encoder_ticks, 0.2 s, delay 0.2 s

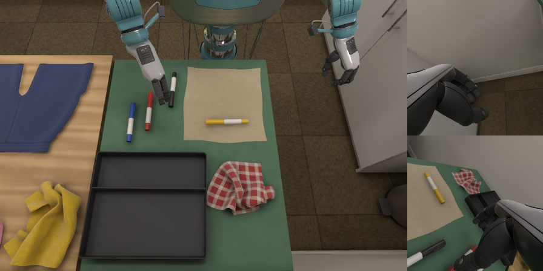R joints 9 20 -6 136 26 -95 0, 405 -207 122, 0 -1 -100, 92 39 0, 77, tips 15 1 125, 21 92 126, 4 94 125. L joints -15 18 4 141 -5 -88 43, 339 330 66, 2 -3 -100, -82 -58 0, 25, tips 15 -27 125, 22 -66 125, 5 -67 126. Torso joints 289. Base. Camera 795 -90 699, -38 1 -93, 2 100 1
2150,2271,1985,3591,2340,971,2053,77,15,1,125,21,92,126,4,94,125,1875,2256,2091,3649,1989,1043,2541,25,15,-27,125,22,-66,125,5,-67,126,289,0,0,2048

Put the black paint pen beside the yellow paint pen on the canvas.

2109,2363,1980,3531,2601,1058,1762,49,15,14,124,21,78,126,4,79,125,1874,2256,2091,3648,1989,1044,2541,25,15,-27,125,21,-66,125,5,-67,126,289,0,0,2048
